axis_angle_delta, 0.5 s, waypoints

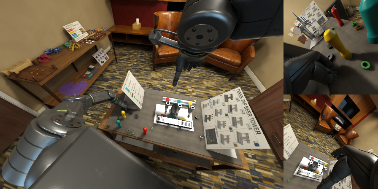R 408 57 569, 0 0 -100, 100 0 0, 81, tips 13 -10 103, 18 89 104, 3 90 105, -11 90 102, -24 88 86. L 423 393 25, 0 0 -100, -37 93 0, 10, tips 12 -26 105, 20 -48 106, 5 -49 105, -8 -34 54, -18 -33 49. Base. Camera 120 40 773, 56 32 -77, 49 -87 0

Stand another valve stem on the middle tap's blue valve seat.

right position: -0.1 0.0 0.0
left position: 0.3 3.6 6.0; rotation: 0.21 -0.43 0.88 0.6; gripper: 0.0; thumb: 0.1 -1.2 -0.4; index: -0.2 0.7 -0.2; middle: 0.0 0.6 -0.2; ring: 0.0 0.0 -0.3; little: 0.0 0.0 -0.3
base: 0.0 0.0 0.0
